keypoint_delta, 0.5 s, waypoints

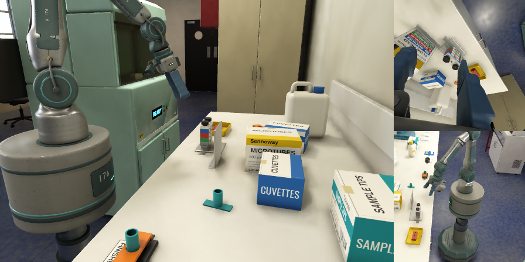R -70 173 1032, 33 94 12, -35 0 94, 80. Camera 399, 0 30 95, 100 1 0

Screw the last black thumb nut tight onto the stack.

done
